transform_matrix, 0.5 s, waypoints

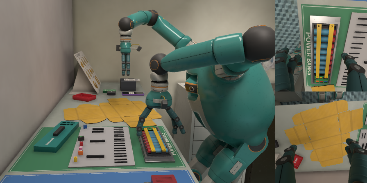R 465 -130 211, 0 0 -100, 0 100 0, 126, tips 0 -75 146, 12 74 147, -12 74 147. L 376 349 65, 0 0 -100, 100 0 0, 124, tips 0 65 148, 12 -88 140, -12 -64 149. Base. Camera 538 1155 386, -11 -97 -22, -99 10 3
right matrix: -1.000 0.000 0.001 0.465 0.000 1.000 0.000 -0.130 -0.001 0.000 -1.000 0.211; gripper: 0.126; thumb: 0.000 -0.075 0.146; index: 0.012 0.074 0.147; middle: -0.012 0.074 0.147
left matrix: 0.004 1.000 -0.003 0.376 1.000 -0.004 0.001 0.349 0.001 -0.003 -1.000 0.065; gripper: 0.124; thumb: 0.000 0.065 0.148; index: 0.012 -0.088 0.140; middle: -0.012 -0.064 0.149
base: 0.000 0.000 0.000

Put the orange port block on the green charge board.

left gripper: 0.074; thumb: 0.000 0.027 0.151; index: 0.012 -0.104 0.128; middle: -0.012 -0.021 0.150
